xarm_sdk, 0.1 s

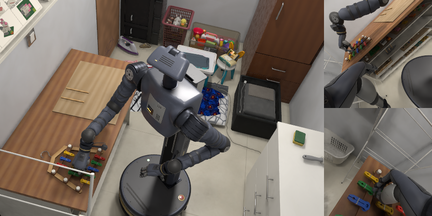R 497 -97 49, 0 1 -100, 85 53 0, 0, tips 15 41 124, 24 49 125, 7 50 125, -10 41 61, -21 40 55. L 199 137 35, 0 0 -100, -50 86 0, 96, tips 15 12 123, 21 -106 124, 4 -106 125, -13 -107 122, -28 -104 102. Base. Camera 870 747 1622, -49 -46 -74, -77 63 11
right.set_servo_cartesian([496.9, -96.8, 49.4, 179.9, -0.4, 122.0])
right.set_gripper_position(0)
right.move_thumb(15.0, 40.9, 124.1)
right.move_index(23.8, 49.5, 124.9)
right.move_middle(6.7, 50.0, 124.7)
right.move_ring(-10.2, 40.8, 60.8)
right.move_little(-21.1, 40.0, 54.6)
left.set_servo_cartesian([198.9, 137.3, 35.1, 180.0, -0.1, -149.8])
left.set_gripper_position(850)
left.move_thumb(15.1, 12.0, 123.1)
left.move_index(21.1, -105.7, 124.2)
left.move_middle(4.0, -106.2, 125.3)
left.move_ring(-12.5, -106.9, 121.5)
left.move_little(-28.1, -104.4, 102.2)
base.move(0.0, 0.0, 0.0)

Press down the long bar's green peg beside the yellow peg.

right.set_servo_cartesian([493.1, -99.5, 34.1, 180.7, -0.1, 122.5])
right.move_thumb(15.1, 44.3, 123.1)
right.move_index(23.0, 47.9, 124.2)
right.move_middle(6.3, 47.7, 123.6)
right.move_ring(-10.1, 40.8, 60.9)
right.move_little(-20.5, 39.5, 54.8)
left.set_servo_cartesian([198.9, 137.3, 35.0, 180.0, -0.1, -149.8])
